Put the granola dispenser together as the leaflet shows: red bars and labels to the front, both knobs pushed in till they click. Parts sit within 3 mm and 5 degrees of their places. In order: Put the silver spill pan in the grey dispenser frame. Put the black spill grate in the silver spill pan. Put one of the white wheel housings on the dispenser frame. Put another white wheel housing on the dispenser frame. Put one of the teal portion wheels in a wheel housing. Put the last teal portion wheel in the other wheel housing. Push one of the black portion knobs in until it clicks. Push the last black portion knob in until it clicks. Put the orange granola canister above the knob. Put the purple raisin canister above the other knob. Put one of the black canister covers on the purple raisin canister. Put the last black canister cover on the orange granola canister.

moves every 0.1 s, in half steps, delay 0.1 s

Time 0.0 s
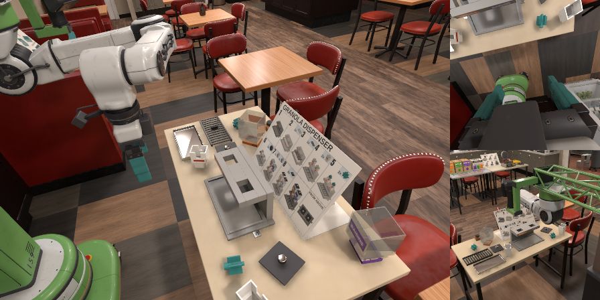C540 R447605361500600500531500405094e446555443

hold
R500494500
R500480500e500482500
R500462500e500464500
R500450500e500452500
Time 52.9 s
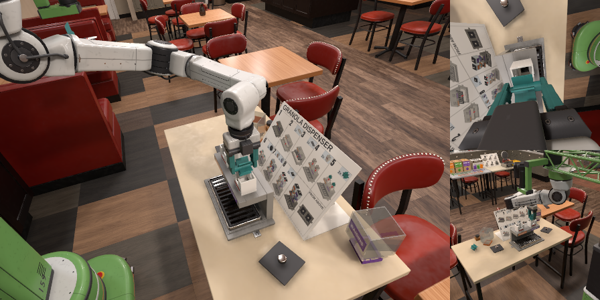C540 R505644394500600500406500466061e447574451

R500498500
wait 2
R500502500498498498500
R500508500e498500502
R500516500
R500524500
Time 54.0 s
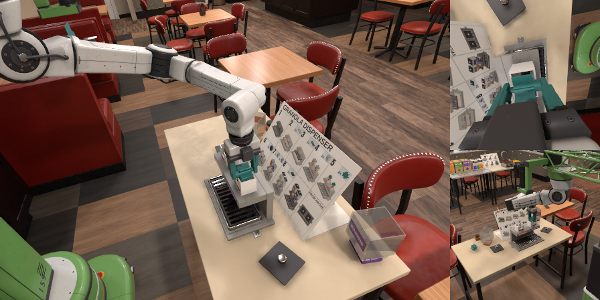C540 R506651394501600500406501466061e446578450

R498526500
R500516500
hold
hold
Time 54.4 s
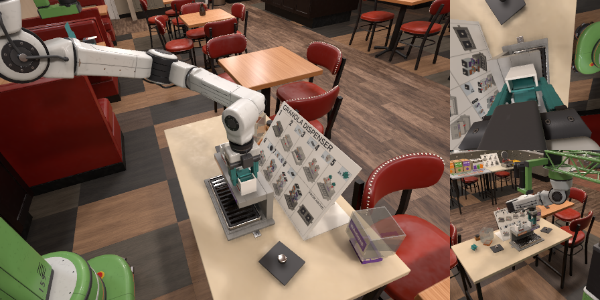C540 R506657394501600500406501466061e446581449

hold
R498500500500500500519
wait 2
R500500500
hold
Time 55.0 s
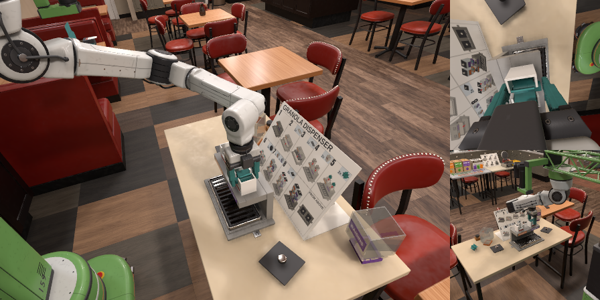C540 R506657394501600500406501466074e445581449

hold
R500488500
R500470500
R500448500e506468513
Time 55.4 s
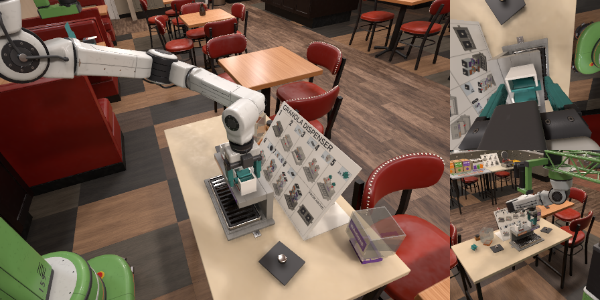C540 R506655394501600500406501466080e446581449

R500432500
R500424500
R500424500
R500430500
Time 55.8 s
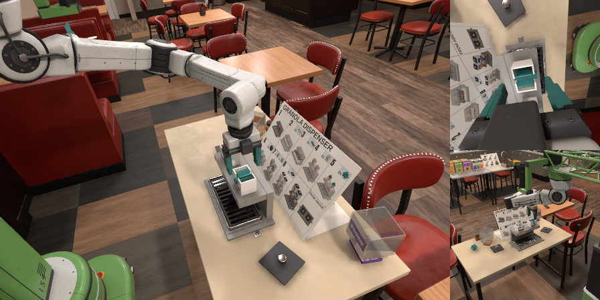C540 R506642394501600500406501466080e447574452

R500440500
R500458500
R498480500
hold
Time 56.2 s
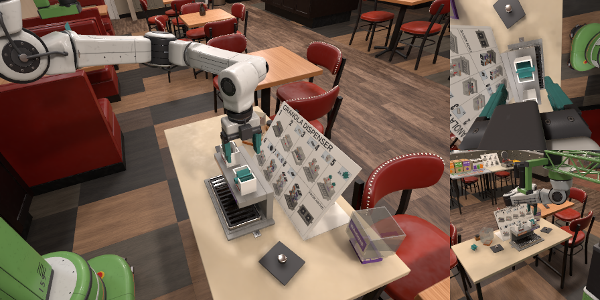C540 R506631394501600500406501466080e448568453

hold
hold
R500500500 B501501500
B504504500
B507509500
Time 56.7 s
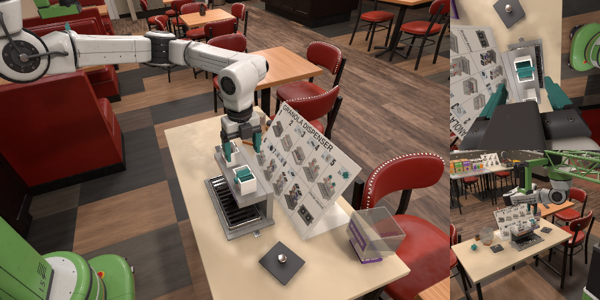C540 R506631395501600500406501466080e448568454

B511513500
B516517500
B519522500
B522526500
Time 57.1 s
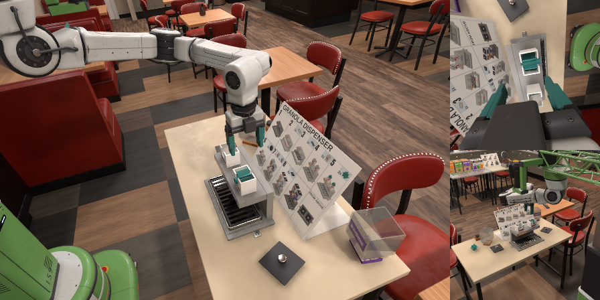C540 R509631402501600500406501466080e451568460

B526529500
B529532500
B531535500
B533538500
